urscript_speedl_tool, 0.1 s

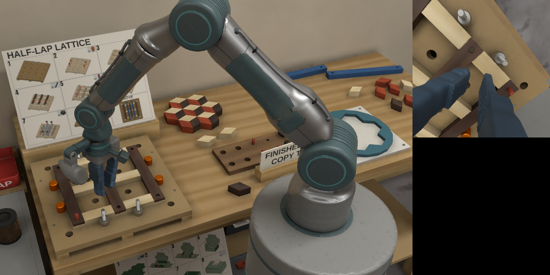R -258 957 1021, -3 100 -4, -57 -5 -82, 18. Base. Camera 1077, 1 60 80, 100 -2 0

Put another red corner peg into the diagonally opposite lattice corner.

speedl(in_tool([0.083, -0.261, -0.015, 0.00, 0.00, 0.00]), a=5)
rq_move(204)
set_base([0.000, 0.000, 0.00])
